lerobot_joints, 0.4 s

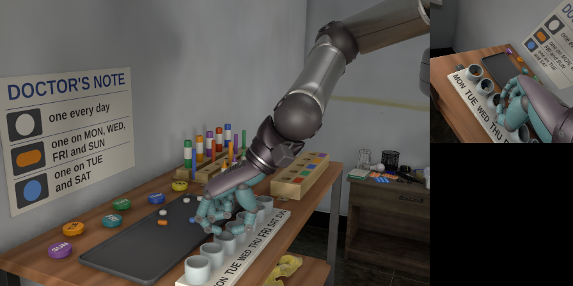R joints 47 107 58 116 20 -64 -94, 462 111 36, 0 0 -100, 99 15 0, 7, tips 17 30 107, 19 60 108, 7 44 64, -10 41 58, -22 41 53. Torso joints 803. Base. Camera 320 747 362, 24 -94 -24, -97 -25 0
{"j1.pos": 47.3, "j2.pos": 107.0, "j3.pos": 58.5, "j4.pos": 116.2, "j5.pos": 20.1, "j6.pos": -63.6, "j7.pos": -94.0, "grip.pos": 7, "thumb_x.pos": 17.4, "thumb_y.pos": 30.2, "thumb_z.pos": 107.3, "index_x.pos": 18.5, "index_y.pos": 60.3, "index_z.pos": 108.2, "middle_x.pos": 6.6, "middle_y.pos": 44.3, "middle_z.pos": 64.2, "ring_x.pos": -9.7, "ring_y.pos": 41.1, "ring_z.pos": 57.8, "little_x.pos": -21.5, "little_y.pos": 40.6, "little_z.pos": 52.6, "t1.pos": 803.1, "forward.pos": 0.0, "left.pos": 0.0, "turn_left.pos": 0.0}

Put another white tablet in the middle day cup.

{"j1.pos": 49.2, "j2.pos": 96.1, "j3.pos": 56.4, "j4.pos": 108.7, "j5.pos": 31.4, "j6.pos": -39.1, "j7.pos": -110.9, "grip.pos": 14, "thumb_x.pos": 17.4, "thumb_y.pos": 26.4, "thumb_z.pos": 106.7, "index_x.pos": 17.6, "index_y.pos": 67.6, "index_z.pos": 107.6, "middle_x.pos": 6.6, "middle_y.pos": 43.0, "middle_z.pos": 72.9, "ring_x.pos": -9.6, "ring_y.pos": 40.4, "ring_z.pos": 62.8, "little_x.pos": -21.5, "little_y.pos": 39.4, "little_z.pos": 58.0, "t1.pos": 804.4, "forward.pos": -0.1, "left.pos": -0.2, "turn_left.pos": 0.0}
